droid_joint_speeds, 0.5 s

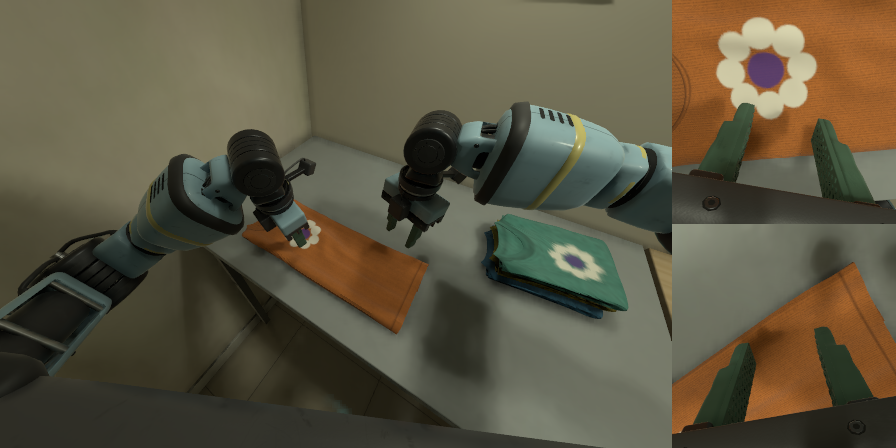R joints 123 27 -93 95 93 -87 -62, 524 -100 879, -1 1 -100, -76 -65 0, 46. L joints 88 29 -52 112 60 -108 16, 510 130 868, 19 -9 -98, -73 -68 -9, 45. Torso joints 356. Base. Head 6 49. Camera 210 8 1254, 66 7 -75, 10 -99 0

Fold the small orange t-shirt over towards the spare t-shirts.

[-0.06, -0.43, 0.00, -0.47, -0.01, 0.02, -0.42, 0.55, 0.19, -0.01, -0.31, 0.03, 0.20, 0.08, 0.61, 0.56, -0.001, 0.000, 0.000, 0.000, 0.00, 0.00]
